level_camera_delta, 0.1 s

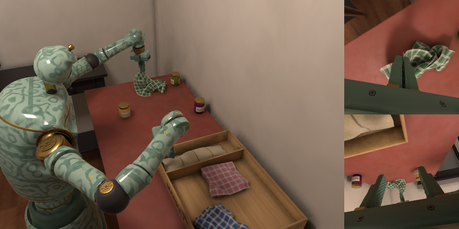R -43 724 829, -24 75 61, -93 0 -36, 60. L -182 797 1515, 8 100 4, 93 -6 -35, 2. Base. Camera 906, 0 60 80, 100 1 0

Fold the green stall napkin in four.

R500500500 L509462487501491494499 B500500500
